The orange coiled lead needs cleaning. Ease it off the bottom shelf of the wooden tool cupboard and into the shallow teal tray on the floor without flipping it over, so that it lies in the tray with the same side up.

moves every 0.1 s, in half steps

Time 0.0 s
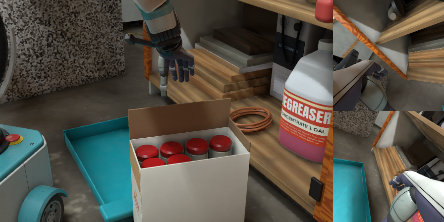C526 R503608515500600500533500594093t515490622i521603619m504605623r487605619l472601598e486515424 L462561609500600500467500406093t515510622i521397619m504395623r487394619l472398598e372509599

L500498500
R509504505500504500500t500504500i500497501m500496500r500496500l500498501
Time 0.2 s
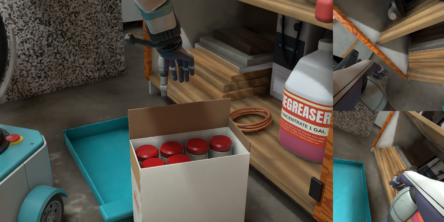C526 R503608515500600500533500594093t515490622i521603619m504605623r487605619l472601598e486515424 L462561609500600500467500406093t515510622i521397619m504395623r487394619l472398598e372509599

R522510515500510500500t500507500i500494502m500493500r500493500l500495503
R536516522503516499500t500510500i500491503m500490500r500490500l500493504
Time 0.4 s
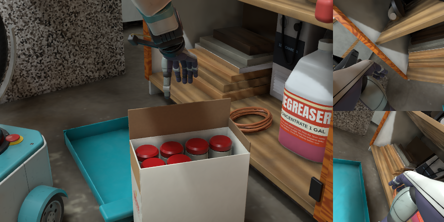C526 R506610517500600500538500593089t515496622i521599620m504600623r488600620l472598600e486517426 L462561609500600500467500406093t515510622i521397619m504395623r487394619l472398598e372509599

R549522529503520499500t500510500i500490503m500489500r500490500l500493503
R559530537501524498500t500502500i500499500m500499500r500495500
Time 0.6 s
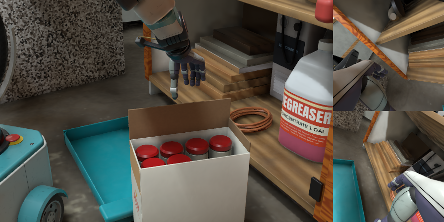C526 R512613521500600501545499589077t515502622i521593622m504593623r488593620l472593603e485522428 L462561609500600500467500406093t515510622i521397619m504395623r487394619l472398598e372509599

R567534543501528496500t501514500i500493501m500496500r500495500l501496502
R571536544503530497500t500501500i500498500m500498500r500500499l500503499
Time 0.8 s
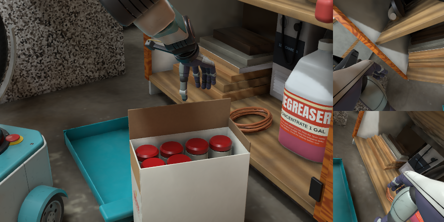C526 R520617526502600501555498583070t515507622i521591622m504593623r488591620l472592603e484530434 L462561609500600500467500406093t515510622i521397619m504395623r487394619l472398598e372509599

R573536545503530497500t500502500i500497501m500495500r500497500l500501500
R573536545503532497500t500509499i500492501l500498501
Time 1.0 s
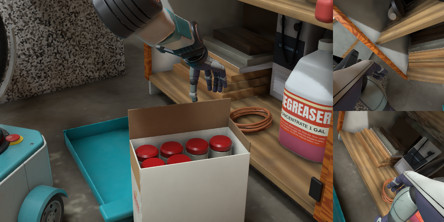C526 R528621531503600502565497576069t515506622i521590623m504590623r488591619l472593603e483538441 L462561609500600500467500406093t515510622i521397619m504395623r487394619l472398598e372509599

R571538544503532497500t501526496i499484501m500493499r500498500
R567540543501530496500t500498500i500501500m500499500l500499501
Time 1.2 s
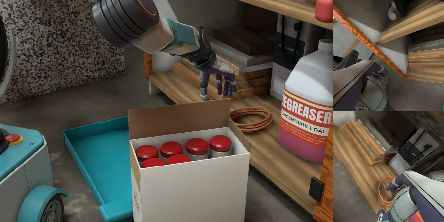C526 R534625535503600503571496570053t515517621i521582623m504588623r488589620l472591604e481545449 L462561609500600500467500406093t515510622i521397619m504395623r487394619l472398598e372509599

R564538540501528496500l500499500
R558534533503524497500
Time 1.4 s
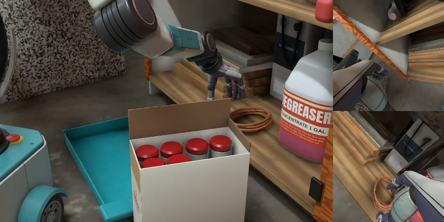C526 R543630540504600503580495560064t515509622i521588623m504588623r488589619l472590604e480550459 L462561609500600500467500406093t515510622i521397619m504395623r487394619l472398598e372509599

R548528527501520496500
R535520520501516498500
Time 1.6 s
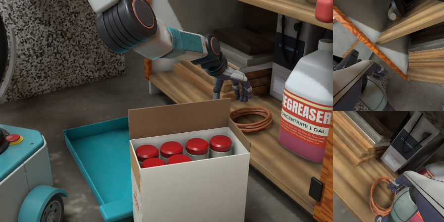C526 R548633543505600503584494554067t515506622i521589623m504589623r488589619l472590604e480553466 L462561609500600500467500406093t515510622i521397619m504395623r487394619l472398598e372509599

R525514514501512498500
R514508508
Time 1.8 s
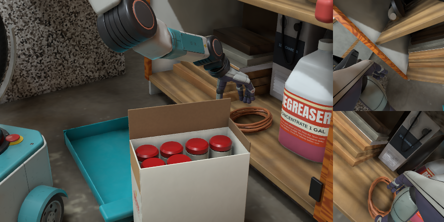C526 R550635545506600503586493551068t515506622i521589623m504589623r488589619l472590604e480555471 L462561609500600500467500406093t515510622i521397619m504395623r487394619l472398598e372509599

hold
hold
hold
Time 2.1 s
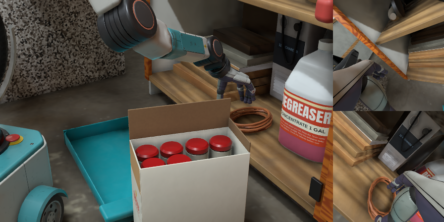C526 R551635545506600503586493551068t515506622i521589623m504589623r488589619l472590604e479555472 L462561609500600500467500406093t515510622i521397619m504395623r487394619l472398598e372509599

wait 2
R500496500
hold
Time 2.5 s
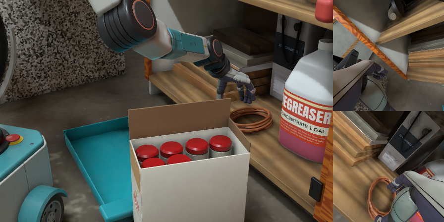C526 R550635545506600503586493551068t515506622i521589623m504589623r488589619l472590604e479555472 L462561609500600500467500406093t515510622i521397619m504395623r487394619l472398598e372509599

hold
R498502499t500501500r500499500l500502500
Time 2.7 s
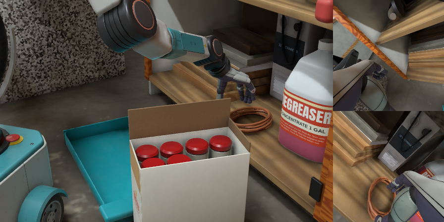C526 R551635545506600503586493551068t515506622i521589623m504589623r488589619l472590604e479555472 L462561609500600500467500406093t515510622i521397619m504395623r487394619l472398598e372509599

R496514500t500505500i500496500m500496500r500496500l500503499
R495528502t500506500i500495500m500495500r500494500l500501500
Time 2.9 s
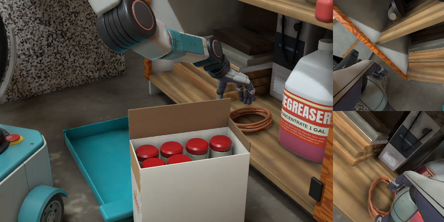C526 R550636545506600503586493551065t515508622i521588623m504588623r488588619l472592603e479555473 L462561609500600500467500406093t515510622i521397619m504395623r487394619l472398598e372509599

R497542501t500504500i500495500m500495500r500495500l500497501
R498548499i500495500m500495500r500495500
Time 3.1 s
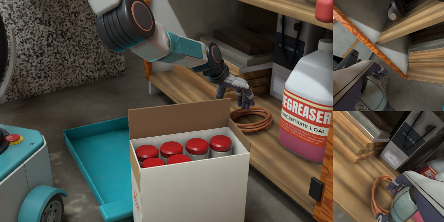C526 R550641545506600503586493551058t515511622i521584623m504584623r488584619l472591604e478556476 L462561609500600500467500406093t515510622i521397619m504395623r487394619l472398598e372509599

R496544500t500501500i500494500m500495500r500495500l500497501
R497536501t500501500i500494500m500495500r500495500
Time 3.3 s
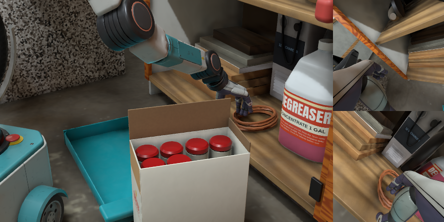C526 R549646545506600503586493551054t515512622i521581623m504581623r488581619l472589604e478557479 L462561609500600500467500406093t515510622i521397619m504395623r487394619l472398598e372509599

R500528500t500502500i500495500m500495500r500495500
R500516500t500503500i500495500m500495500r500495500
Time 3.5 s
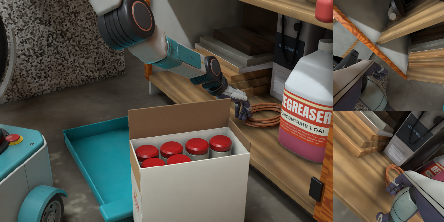C526 R549649545506600503586493551050t515513622i521577623m504578623r488578619l472588604e478557482 L462561609500600500467500406093t515510622i521397619m504395623r487394619l472398598e372509599

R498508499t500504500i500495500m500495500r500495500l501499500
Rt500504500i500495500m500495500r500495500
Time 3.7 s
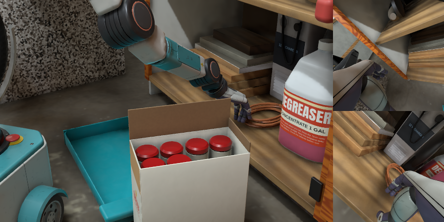C526 R549650545506600503586493551045t515515622i521574623m504575623r488575619l472588605e478557483 L462561609500600500467500406093t515510622i521397619m504395623r487394619l472398598e372509599

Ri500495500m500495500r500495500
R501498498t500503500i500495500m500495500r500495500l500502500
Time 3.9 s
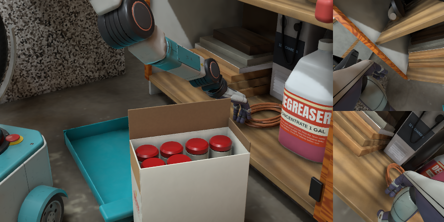C526 R549650545506600503586493551039t516517622i521571623m504572623r488572619l473587605e478557484 L462561609500600500467500406093t515510622i521397619m504395623r487394619l472398598e372509599

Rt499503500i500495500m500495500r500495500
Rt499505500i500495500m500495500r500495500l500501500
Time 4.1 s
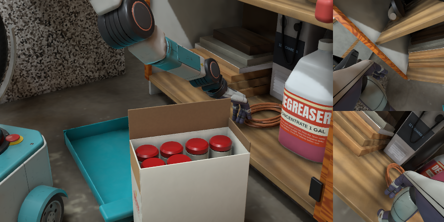C526 R549650545506600503586493551036t516518622i521568623m504569623r488569619l472589604e478557483 L462561609500600500467500406093t515510622i521397619m504395623r487394619l472398598e372509599

R500498500t500503500i500501500m500503500r500504500l500489503
R502490501t500498500i500511500m500510500r500510500l500492502
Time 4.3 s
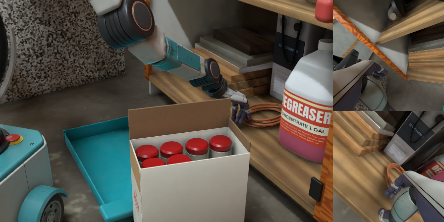C526 R549650545506600503586493551030t515521622i521566623m504567623r488567619l472586605e478557483 L462561609500600500467500406093t515510622i521397619m504395623r487394619l472398598e372509599

R502478501t500494500i500514500m500513500r500512500l500496501
R506466502t500490500i500514500m500513500r500513500l500504499
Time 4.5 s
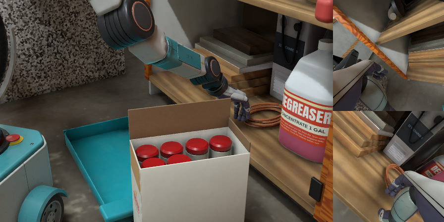C526 R550649545506600503586493551039t515520622i521573623m504574623r488574619l472581607e478557482 L462561609500600500467500406093t515510622i521397619m504395623r487394619l472398598e372509599

R509460505502498501500t500489500i500512500m500511500r500512500l500507498
R521456512t500491500i500509500m500509500r500510500l500507498
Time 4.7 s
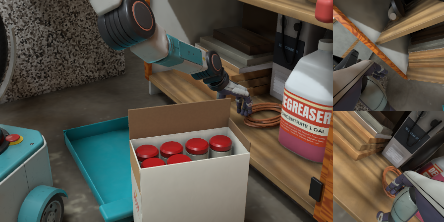C526 R550645545506600503586493551053t515514622i521581623m504582623r488582619l472584606e479556479 L462561609500600500467500406093t515510622i521397619m504395623r487394619l472398598e372509599

R534456517r500505500
R540466519
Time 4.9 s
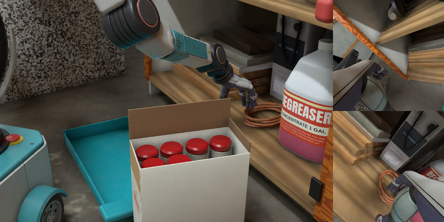C526 R554639547506600504585493552066t515507623i521588623m504588623r488589620l472589604e482555479 L462561609500600500467500406093t515510622i521397619m504395623r487394619l472398598e372509599

R539480521
R532490517
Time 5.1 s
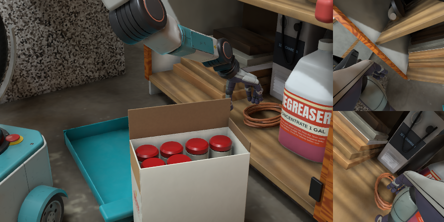C526 R558637550506600504585493552067t515507622i521588623m504589623r488589620l472589604e486553482 L462561609500600500467500406093t515510622i521397619m504395623r487394619l472398598e372509599

R525496514
R514498508
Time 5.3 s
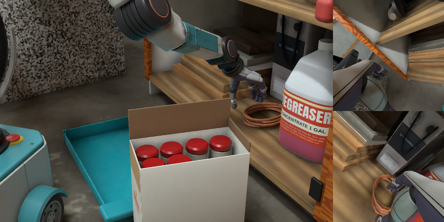C526 R561637551506600504585493552067t515507622i521588623m504589623r488589620l472589604e488552484 L462561609500600500467500406093t515510622i521397619m504395623r487394619l472398598e372509599

hold
hold
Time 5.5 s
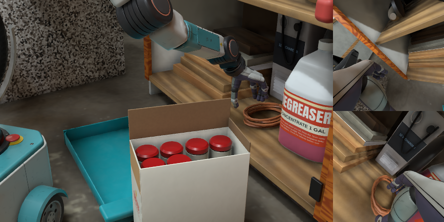C526 R562636552506600504585493552067t515507622i521588623m504589623r488589620l472589604e488552485 L462561609500600500467500406093t515510622i521397619m504395623r487394619l472398598e372509599

hold
R506512502t500505500i500498500m500497500r500498500l500498501
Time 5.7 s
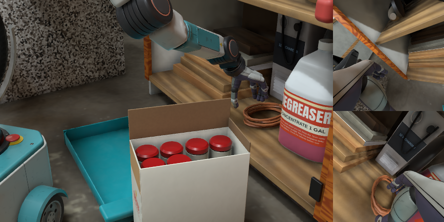C526 R562637552506600504585493552067t515507622i521588623m504589623r488589620l472589604e488552485 L462561609500600500467500406093t515510622i521397619m504395623r487394619l472398598e372509599

R511526504t500507500i500496500m500495500r500495500l500496501
R509538505i500496500l500496501
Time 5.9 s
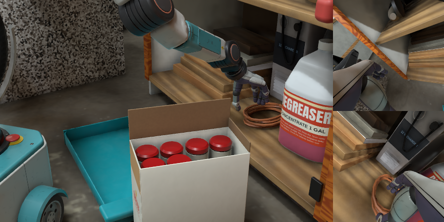C526 R563640552506600504585493552061t515511622i521586623m504586623r488587620l472587605e489551489 L462561609500600500467500406093t515510622i521397619m504395623r487394619l472398598e372509599

R505544504t500502500i500495500m500495500r500495500l500497501
R501540503499500502500i500495500m500495500r500495500l501500500
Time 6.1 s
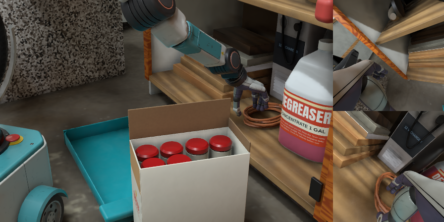C526 R564645553506600504585493552055t515513623i521583623m504583623r488584620l472585605e490550496 L462561609500600500467500406093t515510622i521397619m504395623r487394619l472398598e372509599

R497534503i500495500m500494500r500495500l500499500
R486528508500496504500t500502500i500495500m500494500r500495500l500497501
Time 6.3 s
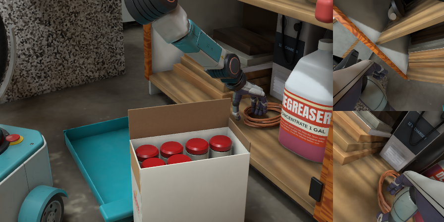C526 R563650553504600504585494552051t515513623i521579623m504579623r488580620l472584606e491548503 L462561609500600500467500406093t515510622i521397619m504395623r487394619l472398598e372509599

R490518505499498502500t500503500i500495500m500494500r500495500l500498501e509478559
R512500492499502497500t500504500i500499500m500494500r500495500e506482547
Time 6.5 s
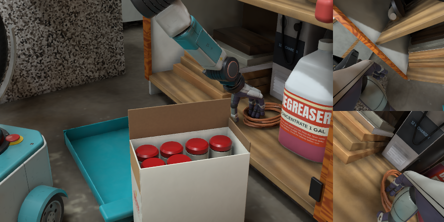C526 R562651554504600504585494553047t515515623i521578623m504575623r488576620l472583606e492546509 L462561609500600500467500406093t515510622i521397619m504395623r487394619l472398598e372509599

R512496490499502497500m500494500r500495500l500497501e502492522
Rt500503500i500502500m500494500r500495500l500496501e500498506
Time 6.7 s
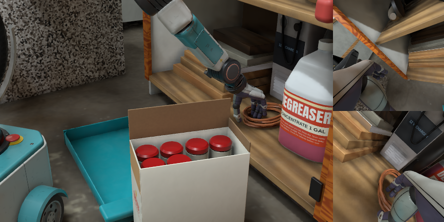C526 R564650552506600503585494552043t515517623i521579623m504571623r488573620l472581607e493545512 L462561609500600500467500406093t515510622i521397619m504395623r487394619l472398598e372509599

Rt500503500m500494500r500495500l500495501
Rt500504500m500494500r500495500l500495501
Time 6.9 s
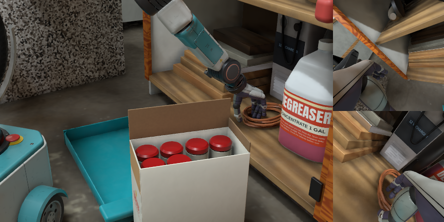C526 R564650553505600503585494552040t515519623i521579623m504568623r488570620l472578607e493545512 L462561609500600500467500406093t515510622i521397619m504395623r487394619l472398598e372509599

Rt500506500m500497500r500495500l500495501
Rt500506499m500499499r500494500l500495500
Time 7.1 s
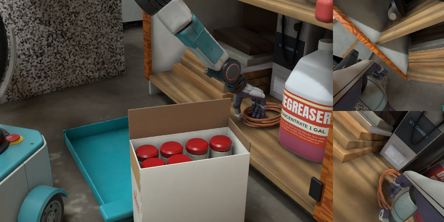C526 R564650553505600504585494552036t515522623i521580623m504567624r488568620l472575608e493544512 L462561609500600500467500406093t515510622i521397619m504395623r487394619l472398598e372509599

Rt500506499m500500499r500500499l500499500
Rt500505499
Rt500504500r500502500
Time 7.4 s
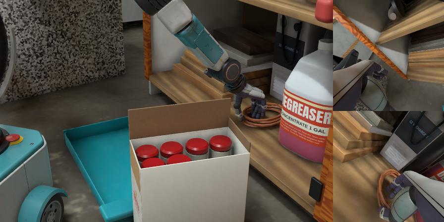C526 R564650553505600503585494552032t515526622i521580623m504567623r488568619l472575607e493545512 L462561609500600500467500406093t515510622i521397619m504395623r487394619l472398598e372509599

Rt500504500
R502498501t501509498i500495500m500497499l500496500
Rt502518493i500489499m500494498r500497499
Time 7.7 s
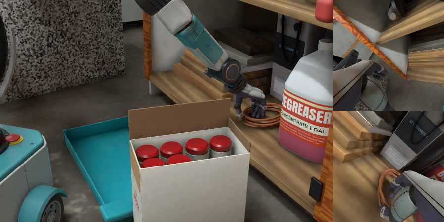C526 R564650553505600503585494552030t516528622i521579623m504567623r488569620l472575607e493545512 L462561609500600500467500406093t515510622i521397619m504395623r487394619l472398598e372509599

Rt502520492i500488499m500493498r500496499l500495500
Rt502523490i500489498m500492497r500496499l500494500
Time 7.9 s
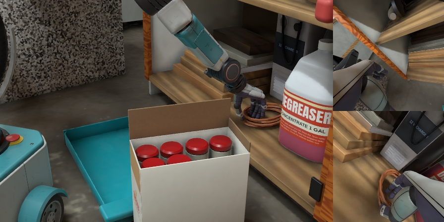C526 R564650553505600503585494552024t517530621i521573623m504566623r488568619l472574607e493545512 L462561609500600500467500406093t515510622i521397619m504395623r487394619l472398598e372509599

Rt502527488i500489498m500490496r500496499
Rt502532483i500486497m501489495r500495499
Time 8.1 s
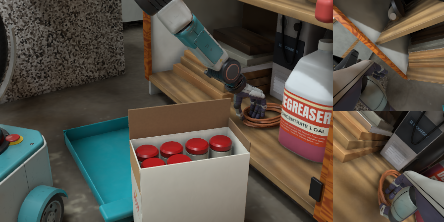C526 R564650553505600503585494552024t517530621i521572622m504566622r488567619l472573607e493545512 L462561609500600500467500406093t515510622i521397619m504395623r487394619l472398598e372509599

Rt503536480i500483496m501488495l501495500
Rt502537479i499482496m501487495
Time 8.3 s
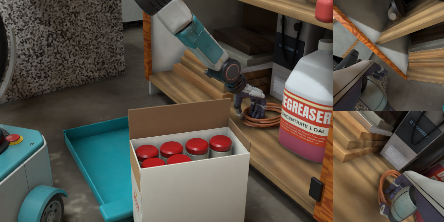C526 R564650553505600503585494552023t518531621i521572622m504566622r487566619l472572607e493545512 L462561609500600500467500406093t515510622i521397619m504395623r487394619l472398598e372509599

Rr500497499
Ri500482496r500498499
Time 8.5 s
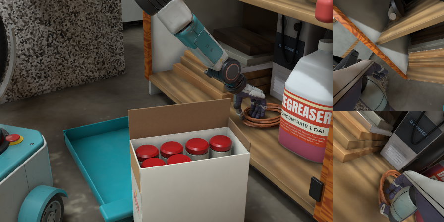C526 R564650553505600503585494552023t518531621i520572622m504566622r487566619l472572607e493545512 L462561609500600500467500406093t515510622i521397619m504395623r487394619l472398598e372509599

hold
Rr501496499
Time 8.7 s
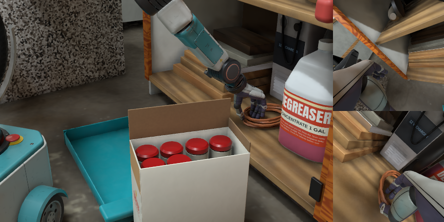C526 R564650553505600503585494552023t518532621i520572623m504566622r487567619l472572607e493545512 L462561609500600500467500406093t515510622i521397619m504395623r487394619l472398598e372509599

R496498505502500501500t500534481i500483496e496508488
R493496508503498503500t498526487i500487498m501490496r500497500e490520460
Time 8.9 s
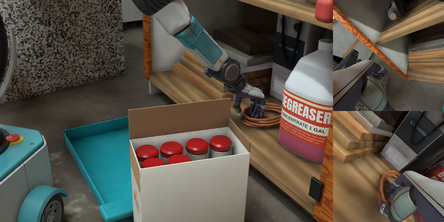C526 R563650554504600504585494552023t519532621i520573623m504566622r488566619l472571607e492545512 L462561609500600500467500406093t515510622i521397619m504395623r487394619l472398598e372509599

R498486499500500500500e481534433
R505470487t497530485i501483497m501488496r500499500l501498500e475538415
